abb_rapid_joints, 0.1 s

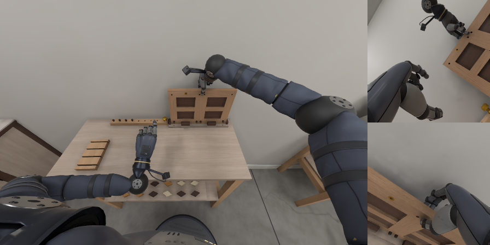R joints 91 9 -86 68 55 -65 53, 698 40 260, 14 2 -99, 97 22 14, 21, tips 15 28 124, 25 64 125, 6 64 126, -10 43 56, -22 41 51. L joints 15 56 -71 128 -81 -82 84, 452 234 178, 91 33 -25, -34 26 -90, 51, tips 15 -1 124, 15 -90 126, 6 -43 75, -10 -40 66, -21 -39 60. Torso joints 767. Base. Head 12 47. Camera 128 17 618, 67 14 -73, 21 -98 0
T_ROB_R: MoveAbsJ [91.2,9.2,-86.2,68.4,54.8,-64.6,53.3], vmax, fine, tool0;
T_ROB_R: g_MoveTo 21.2;
T_ROB_R: Set_thumb [14.8,28.3,124.5];
T_ROB_R: Set_index [24.6,64.5,125.3];
T_ROB_R: Set_middle [5.9,64.4,125.5];
T_ROB_R: Set_ring [-10.3,42.7,56.1];
T_ROB_R: Set_little [-21.9,41.4,50.7];
T_ROB_L: MoveAbsJ [14.7,56.4,-70.5,127.9,-81.4,-82.4,83.8], vmax, fine, tool0;
T_ROB_L: g_MoveTo 51.1;
T_ROB_L: Set_thumb [15.3,-0.5,124.3];
T_ROB_L: Set_index [15.3,-89.9,125.5];
T_ROB_L: Set_middle [6.1,-43.2,74.6];
T_ROB_L: Set_ring [-9.6,-39.9,65.7];
T_ROB_L: Set_little [-21.0,-38.6,59.6];
Set_torso [767.3];
Set_base [0.0,0.0,0.0];
Set_head [12.0,47.0];

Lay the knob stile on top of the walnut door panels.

T_ROB_R: MoveAbsJ [93.0,9.5,-84.8,69.4,56.0,-66.8,52.7], vmax, fine, tool0;
T_ROB_R: g_MoveTo 27.8;
T_ROB_R: Set_thumb [14.8,24.3,124.5];
T_ROB_R: Set_index [24.6,68.4,125.3];
T_ROB_R: Set_middle [5.9,68.4,125.5];
T_ROB_R: Set_ring [-10.4,42.9,56.0];
T_ROB_R: Set_little [-21.3,41.0,51.6];
T_ROB_L: MoveAbsJ [18.0,65.5,-65.6,129.9,-60.1,-73.2,81.9], vmax, fine, tool0;
T_ROB_L: g_MoveTo 34.6;
T_ROB_L: Set_thumb [15.3,-13.5,124.3];
T_ROB_L: Set_index [15.3,-78.9,125.5];
T_ROB_L: Set_middle [6.1,-43.2,75.1];
T_ROB_L: Set_ring [-9.6,-39.9,65.8];
T_ROB_L: Set_little [-20.8,-38.6,59.6];
Set_base [0.0,0.1,0.0];
Set_head [12.1,47.0];
